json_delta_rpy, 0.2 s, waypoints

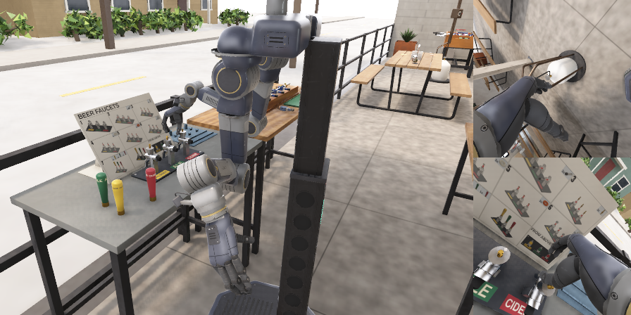R 541 -295 120, -1 0 -100, 99 -13 0, 44, tips 21 20 124, 24 79 125, 6 79 125, -10 40 66, -21 39 59. L -28 463 138, -59 -43 -69, 5 -87 50, 96, tips 15 12 123, 21 -106 124, 4 -106 125, -13 -107 122, -28 -104 102. Base. Camera -181 1053 682, 26 -87 -42, -95 -30 3

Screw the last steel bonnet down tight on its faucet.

{"right": {"position": {"x": 1.1, "y": -10.1, "z": 0.0}, "rotation": {"roll": 0.2, "pitch": -0.5, "yaw": 5.4}, "grip": 0.43, "thumb": {"thumb_x": -5.5, "thumb_y": 4.0, "thumb_z": -0.5}, "index": {"index_x": 0.0, "index_y": 0.1, "index_z": 0.0}, "middle": {"middle_x": 0.0, "middle_y": 0.6, "middle_z": -0.1}, "ring": {"ring_x": -0.1, "ring_y": -0.2, "ring_z": -0.1}, "little": {"little_x": -0.3, "little_y": 0.0, "little_z": -0.7}}, "left": {"position": {"x": -0.6, "y": -1.0, "z": 0.4}, "rotation": {"roll": 0.1, "pitch": 0.0, "yaw": 0.0}}, "base": {"forward": 0.1, "left": -0.4, "turn_left": -0.1}}
